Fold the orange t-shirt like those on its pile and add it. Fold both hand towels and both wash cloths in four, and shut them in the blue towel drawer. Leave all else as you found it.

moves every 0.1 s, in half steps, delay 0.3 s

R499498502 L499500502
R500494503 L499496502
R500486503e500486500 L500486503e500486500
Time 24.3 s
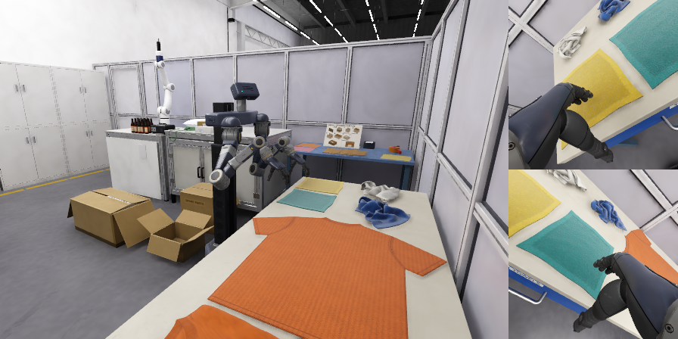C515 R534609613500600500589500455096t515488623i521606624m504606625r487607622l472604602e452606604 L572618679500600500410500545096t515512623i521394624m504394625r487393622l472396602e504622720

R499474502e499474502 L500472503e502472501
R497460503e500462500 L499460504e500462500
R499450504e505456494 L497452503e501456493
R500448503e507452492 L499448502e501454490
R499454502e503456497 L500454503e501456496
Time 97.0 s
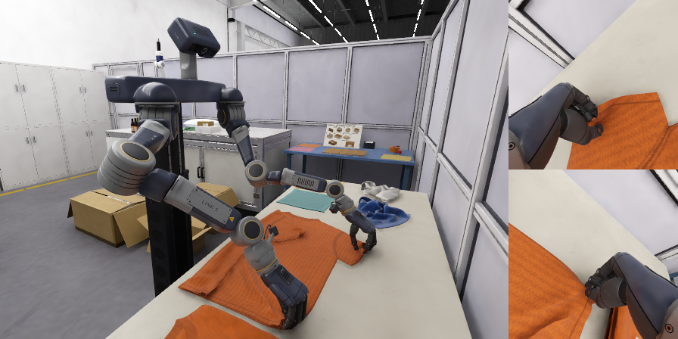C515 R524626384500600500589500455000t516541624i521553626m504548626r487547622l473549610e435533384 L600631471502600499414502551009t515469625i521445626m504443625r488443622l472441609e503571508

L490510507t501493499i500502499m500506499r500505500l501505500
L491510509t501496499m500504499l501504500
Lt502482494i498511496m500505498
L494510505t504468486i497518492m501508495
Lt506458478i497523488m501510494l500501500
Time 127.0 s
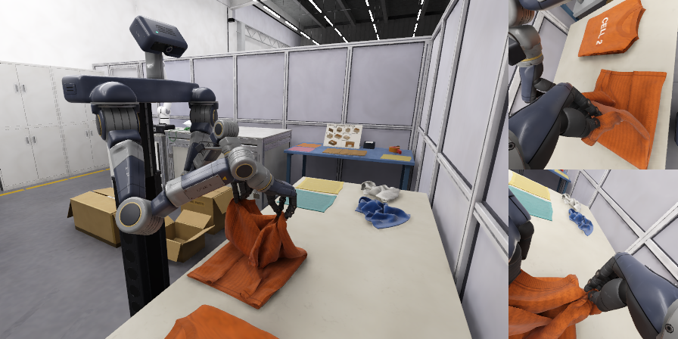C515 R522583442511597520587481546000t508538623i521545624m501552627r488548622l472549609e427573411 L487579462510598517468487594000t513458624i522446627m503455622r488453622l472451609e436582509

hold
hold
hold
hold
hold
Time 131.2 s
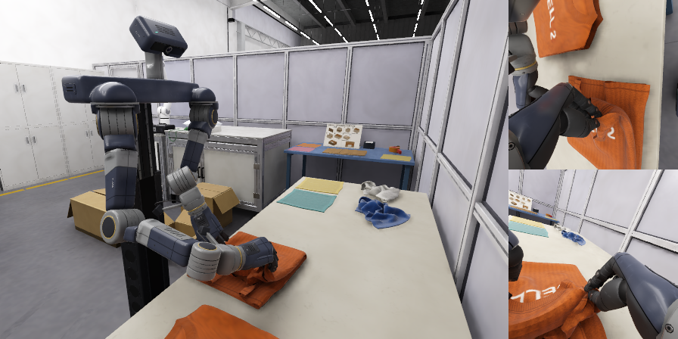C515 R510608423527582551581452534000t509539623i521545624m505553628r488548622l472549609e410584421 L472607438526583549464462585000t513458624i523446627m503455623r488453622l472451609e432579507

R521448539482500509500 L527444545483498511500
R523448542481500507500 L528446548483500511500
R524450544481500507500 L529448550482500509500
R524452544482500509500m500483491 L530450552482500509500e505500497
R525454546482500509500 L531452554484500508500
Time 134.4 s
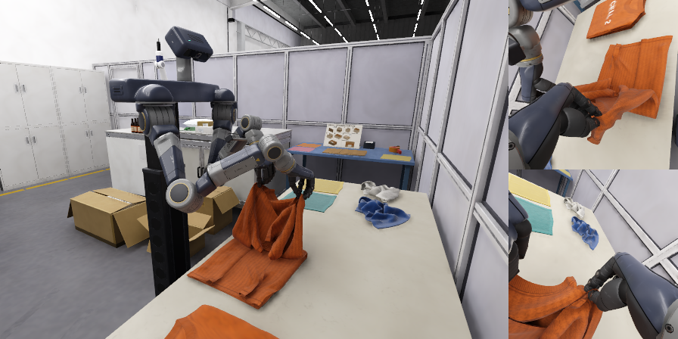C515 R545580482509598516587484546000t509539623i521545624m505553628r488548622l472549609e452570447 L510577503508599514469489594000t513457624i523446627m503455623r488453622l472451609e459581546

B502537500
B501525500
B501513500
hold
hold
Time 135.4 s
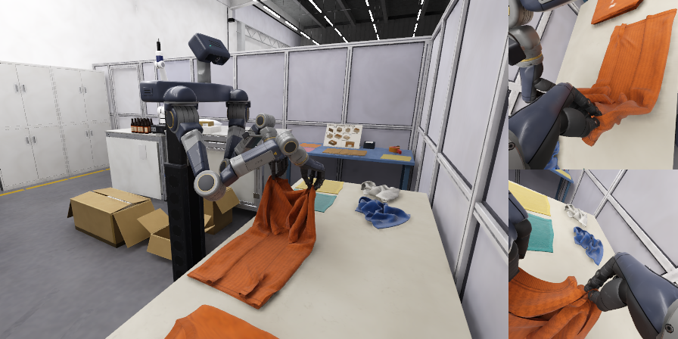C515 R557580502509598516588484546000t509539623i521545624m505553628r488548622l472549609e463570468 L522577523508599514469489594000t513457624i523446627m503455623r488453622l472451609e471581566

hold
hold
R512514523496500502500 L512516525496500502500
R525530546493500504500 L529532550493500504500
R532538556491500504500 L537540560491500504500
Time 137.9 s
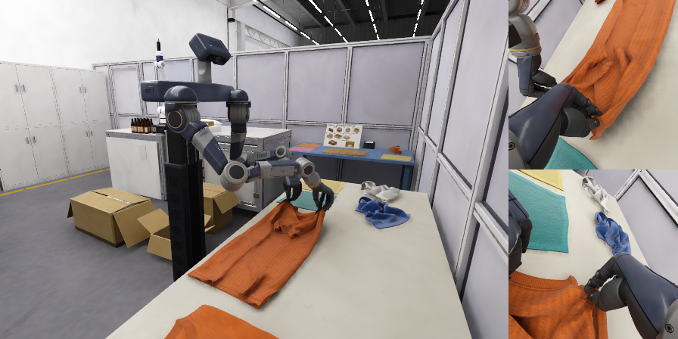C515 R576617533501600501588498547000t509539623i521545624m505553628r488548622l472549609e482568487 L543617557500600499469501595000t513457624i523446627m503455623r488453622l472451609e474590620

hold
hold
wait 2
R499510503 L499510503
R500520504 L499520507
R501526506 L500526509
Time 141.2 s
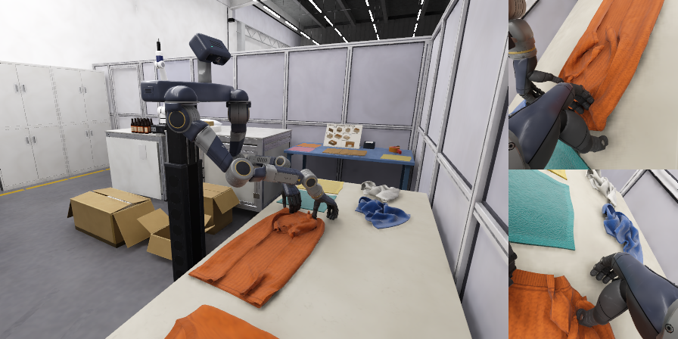C515 R581630538501600501588499547065t517502623i521582625m504581625r488582622l472584609e487566496 L542631564500600498469502595061t515489625i520410623m505417625r488418622l473416609e472587632

R504502503t499508500 L496500506i500506501
R504502503t499508501 L497502508i500506501
R504502503t499508501 L497502508i500506501
R504502503t500507501 L495502507i500506500
Rt500506500 L496502506
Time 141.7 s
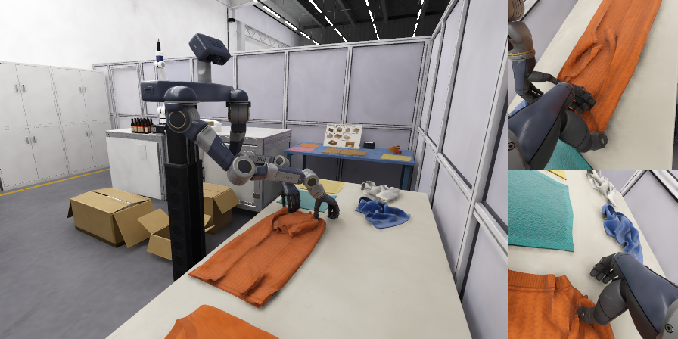C515 R582630538501600501588499547059t515507624i521581625m504581625r488582622l472584609e488565497 L542631565500600498469502595056t515488625i521415625m504418625r488418622l473416609e472586633

Rt500505500 Lt501495500i500502500m501502500r500504500l500505500
Lt501488499i500505500m501504500r500505500
Lt501485498i500506499m500505499l500505500
Rt501503500 Lt500491499m500504500r500504500l500504500
R497498499 L498496501i500505500m500504500r500505500l500505500
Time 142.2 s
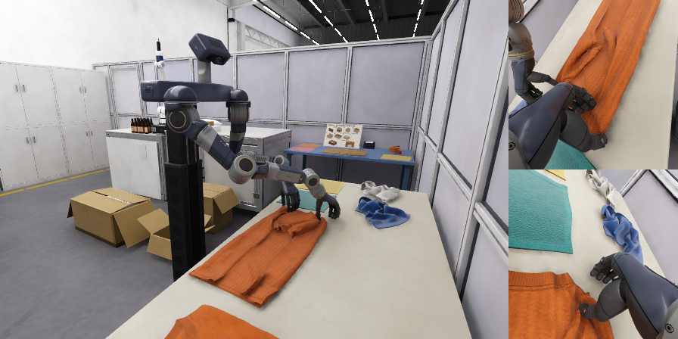C515 R583630539501600501588499547053t514513624i521581625m504581625r488582622l472584609e489564498 L541631566500600498469502595052t515486625i521418626m504419625r488420622l473419609e471586634

R497476499t501502500 L498474501t500501500m500503500r500506500l500505500e505502502
R497454499 L500452500t500502500i500503500m500503500r500505500l500504500
R497446499499502498500t500498500 L497448499m500503500r500504500l500504500
R496454497t500497500 L496456497500498500500t499512501i500494500m500492501r500489500l501492500
R496464496500504500500 L497466499
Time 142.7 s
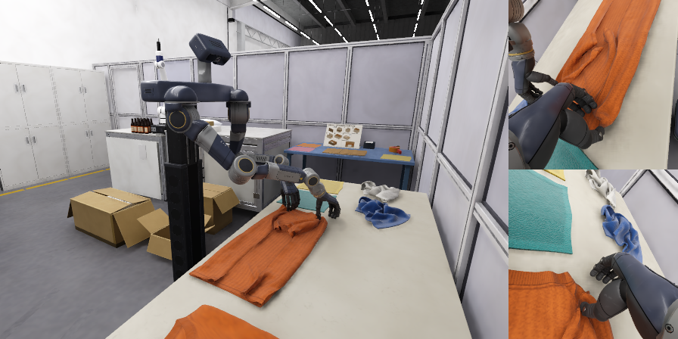C515 R583627539501600501588499547051t515515624i521581625m504581625r488582622l472584609e488564496 L541627567500600499469501595035t516475623i521424625m504426625r488428622l473426609e472586634

R496480496 L497480499l500492500
R496494497500502500500 Ll499495500
hold
Ll500498500
R490496489 L496496497
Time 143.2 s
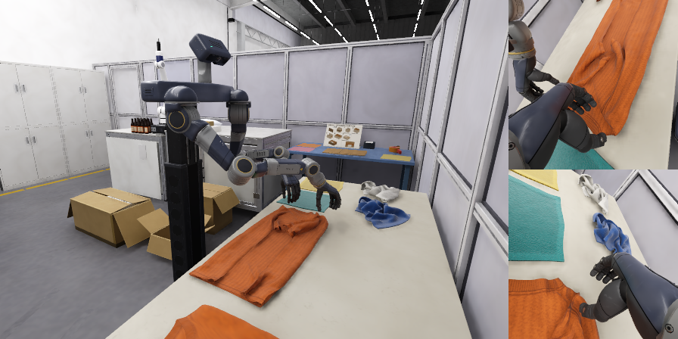C515 R583618538502600500589498545054t515513624i521581625m504581625r488582622l472584609e488564493 L541618566500600499468501595053t514487624i521419625m504419626r488418622l473419609e472587632

R476488465500504500500 L493490495500496500500
R463484443500508500500 L490484489500494500500
R459484436500508500500 L489482487502494499500
R457484436500508500500 L489482487502494499500
R458482438499508503500 L490484489500496500500
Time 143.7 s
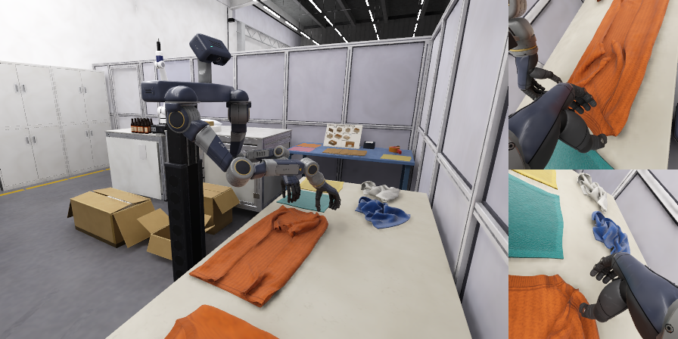C515 R580617533502600500590498543054t515513624i521581625m504581625r488582622l472584609e483567488 L541617566500600498466501594054t514488624i521419625m504418626r488418622l473416609e472587632

R460484437499506503500 L492484488500496500500
R460484437500506500500e458514470 L492484488500494500500
R460484437500508500500 L490484489500494500500
R459482436501508502500 L490482489500494500500
R458484438499508503500 L490482489500494500500
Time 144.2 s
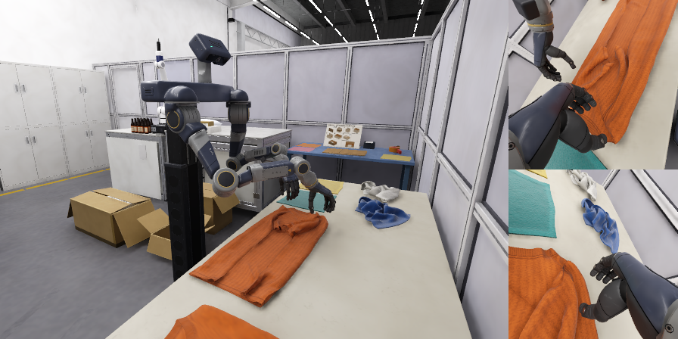C515 R569612516501600500593499536054t515513624i521581625m504581625r488582622l472584609e470573479 L539612562500600499462501592054t514488624i521419625m504418626r488418622l473416609e473587630

R460484437499508503500 L491484491502496499500
R460482437501506502500 L491484491502496499500
R460482437500506500500 L492484488500494500500
R460484437498508501500 L490484489500494500500
R459484440499508503500e468504485 L490484489500494500500
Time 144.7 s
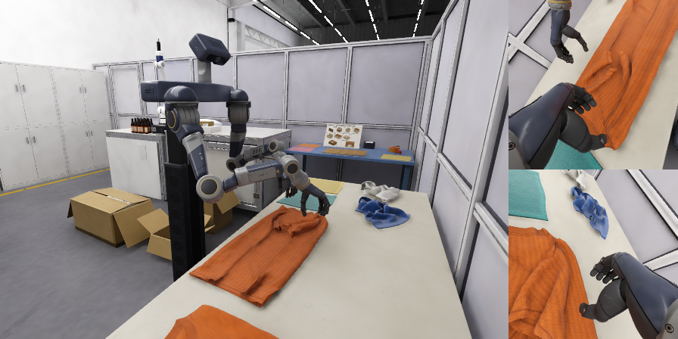C515 R558608498501600500596499529054t515513624i521581625m504581625r488582622l472584609e458577475 L537608560500600500457500590054t514488624i521419625m504418626r488418622l473416609e473588628

R466486450501506502500 L493484490500496500500
R481492471
L497498499
hold
R499498503
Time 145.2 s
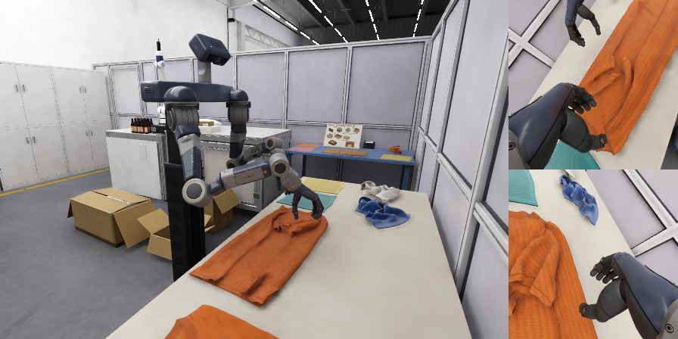C515 R548604483501600500597499523054t515513624i521581625m504581625r488582622l472584609e451579472 L535604557500600500453500588054t514488624i521419625m504418626r488418622l473416609e474589625

hold
R496498500t500503500i500497500m500498500r500497500l500497500 L500498500t501497500i500503500m500503500r500503500l500502500
R472490485500494500500t500505500i500495500m500496500r500495500l500495500 L511490486500506500500t501495500i500505500m500506500r500505500l500509500
R440478465500486500500i500495500m500496500r500495500l500495500 L523480466500514500500t500495500i500505500r500505500l500504500
R423474453500482500500t500504500i500495500m500496500r500495500l500495500 L524476450500518500500t500496500i500505500m500506500r500505500l500504500e505510330
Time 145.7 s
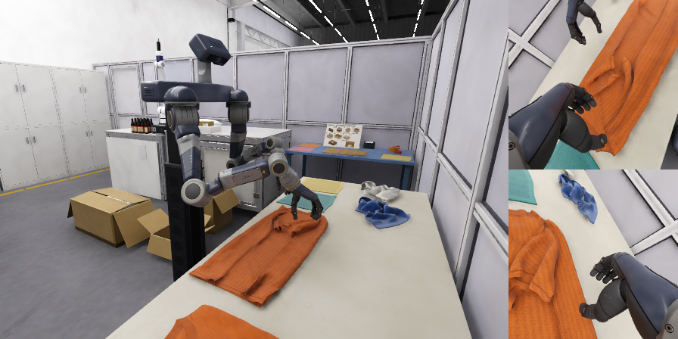C515 R548604483500600500597500523054t515513624i521581625m504581625r488582622l472584609e451579472 L535604557500600500453500588054t515488624i521419625m504418626r488418622l473416609e474589624

R420476455500480500500t500504500i500495500m500496500r500495500l500495500 L522474445500520500500t500496500i500505500m500504500r500505500l500503500e512492340
R420478464500480500500t500504500m500496500 L522476445502520499500t500496500
R422482474500480500500t500501500i500499500m500500501 L519480444502520499500t500496499m500502499
R427488483499480503500t500511498i500495499m500498500 L514486442499520498500t499500500m500501500
R431494492499482503500t500501500i500499500m500499500 L508494440499520498500t500496500i500502500m500502500
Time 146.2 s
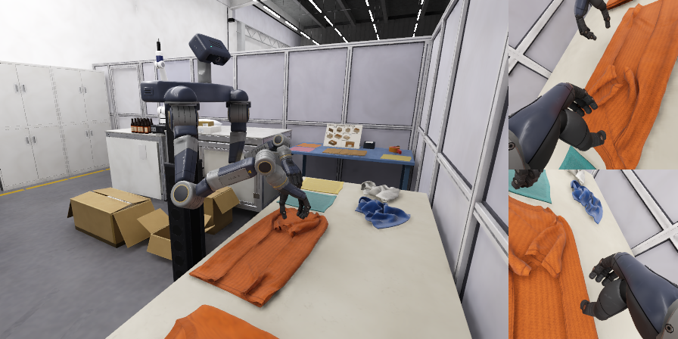C515 R531599473501600500593499537040t515519624i521573625m504575625r488574622l472576609e439581472 L541599545500600500466500594039t515481624i521427625m504427626r488426622l472424609e476590587

R432498498501484502500t500510498i500495499m500496499 L503498438500520500500t500501500i500500501m500500501
R433500500501486502500t500496501i500502501m500499500 L498498434500520500500t500499500i500499500m500499500
R433500500500488500500e467510523 L496500428499520498500t500501500i500499500m500499500
R433502504500488500500 L492502426497520499500
R433502509499488503500 L488502421498520501500
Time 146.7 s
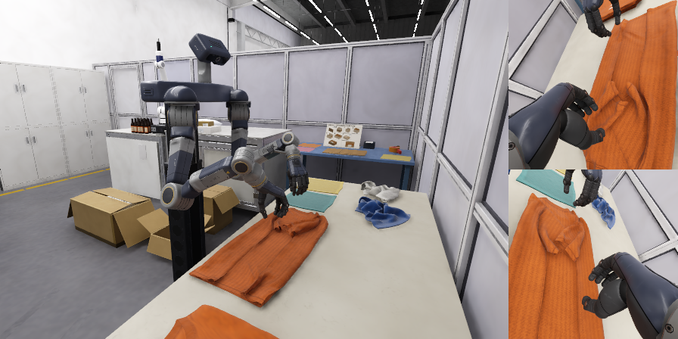C515 R512597469501600500586499551028t515527623i521569625m504572625r488572622l472575609e429585478 L544596528500600501485499599034t515478624i521428626m504428626r488427622l472425609e482584572

R434504511499486503500 L485502416500520500500e508474458
R436506514501486502500 L481506411499520498500e505472460
R436508519501488502500 L475508410497520499500e505474464
R441510520501490502500 L474508417497518499500e506474468
R450510520501490502500 L474508426499516498500
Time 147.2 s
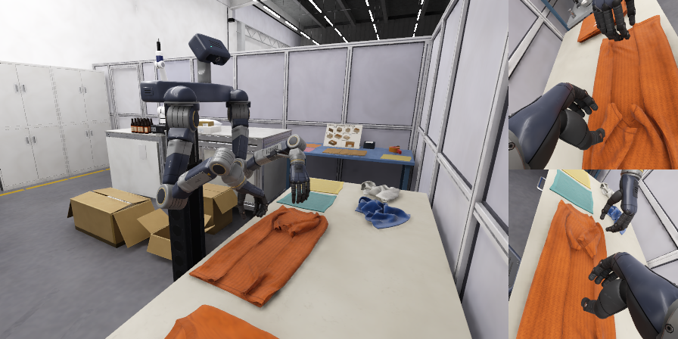C515 R494598470501600500579500561035t515522625i521572626m504572625r488572622l472575609e423588489 L541597506500600501504499600035t515478624i521428625m504428626r488427622l472425609e485578561

R456510520499490503500e487504533 L476508434500514500500
R471506514e482500513 L485506461498508501500
R489502505500498500500 L495502489
hold
hold
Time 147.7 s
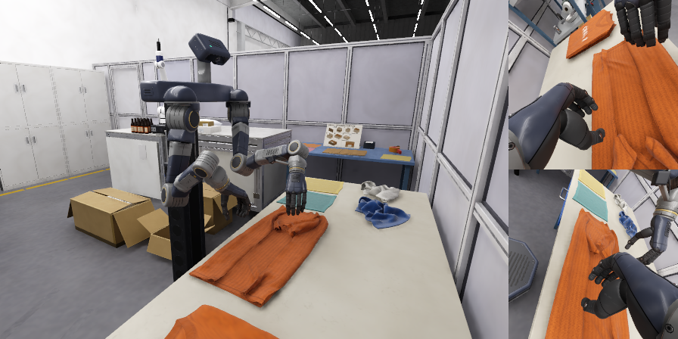C515 R480600475500600500573500568035t515522625i521572626m504572625r488572622l472575609e421591500 L535600484500600501520499598035t515478624i521428625m504428626r488427622l472425609e487572554

L499498503
hold
R497500504 L499498503
L500498504
hold
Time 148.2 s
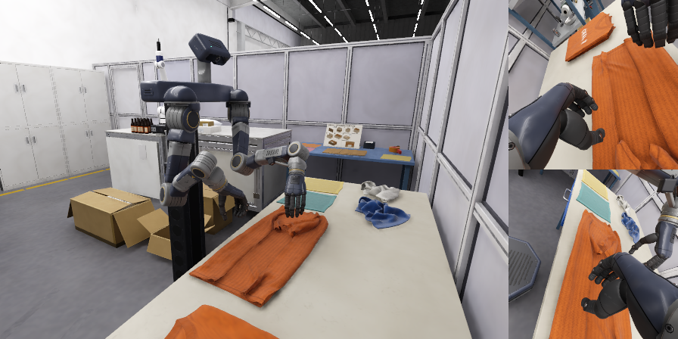C515 R480600475501600500573500569035t515522625i521572626m504572625r488572622l472575609e420591500 L535600484500600500520500598035t515478624i521428625m504428626r488427622l472425609e486572554

hold
hold
hold
B500495500
B501486500
B501475500
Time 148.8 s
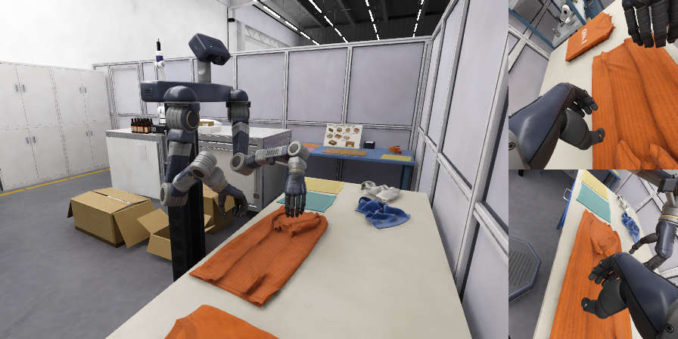C515 R480601475500600500573500569035t515522625i521572626m504572625r488572622l472575609e421591501 L535600484500600500520500598035t515478624i521428625m504428626r488427622l472425609e487572554

B502465500
B502457501
B503450501
B503445501
B503442500
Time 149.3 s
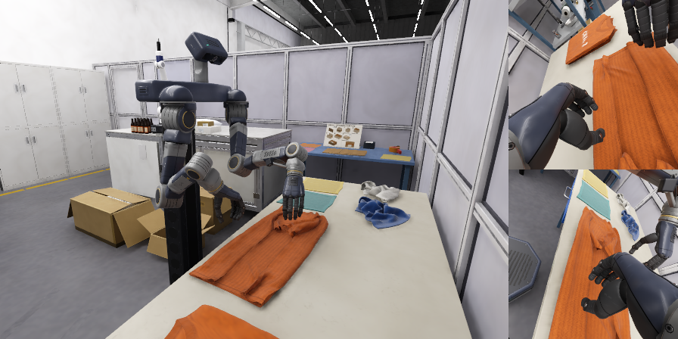C515 R475600464500600500573500569035t515522625i521572626m504572625r488572622l472575609e415591487 L530600473500600500520500598035t515478624i521428625m504428626r488427622l472425609e481572540

B503441500
B503442501
B503446501
B503451501
B503458500
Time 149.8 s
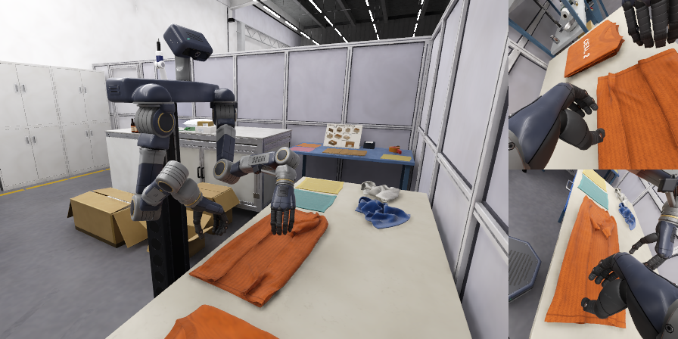C515 R463601435501600500573500569035t515522625i521572626m504572625r488572622l472575609e402591458 L518600445500600500520500598035t515478624i521428625m504428626r488427622l472425609e468572512

B502467500
B501477500
B500487500
hold
R501498506
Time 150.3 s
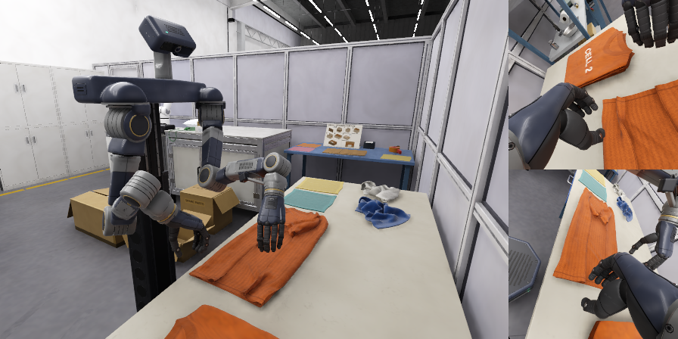C515 R454601414501600500572499569035t515522625i521572626m504572625r488572622l472575609e394591439 L509600423500600500519500598035t515478624i521428625m504428626r488427622l472425609e460572493

hold
hold
hold
hold
hold
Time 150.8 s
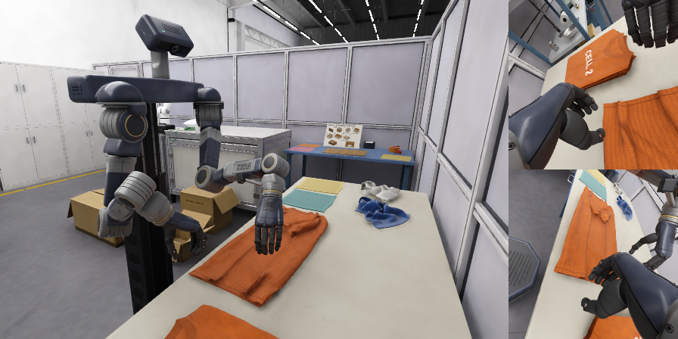C515 R454600413500600500572500569035t515522625i521572626m504572625r488572622l472575609e394591438 L508600422500600500519500598035t515478624i521428625m504428626r488427622l472425609e460572492

hold
hold
hold
R498502501 L498502501
R498516501e499516498 L498514501e502516499
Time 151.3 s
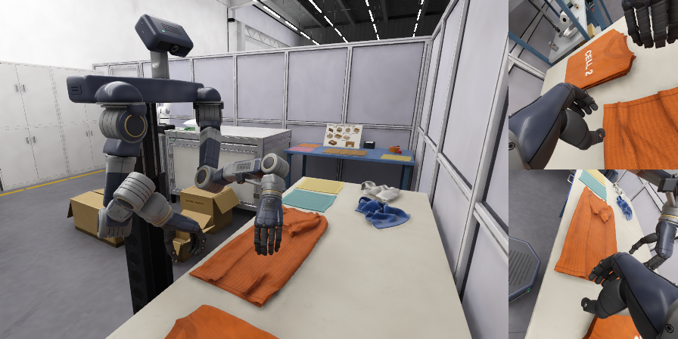C515 R453601412500600500572500569035t515522625i521572626m504572625r488572622l472575609e394591438 L508600422500600500519500598035t515478624i521428625m504428626r488427622l472425609e460572492

R499532503e499534498 L499532503e502534499
R500542504e500544500 L500544504e500542500
R499544503e501542502 L499544503e500542500
R499540503e499540498 L499538503e502540499
R499526503e496532491 L499526503e501532497
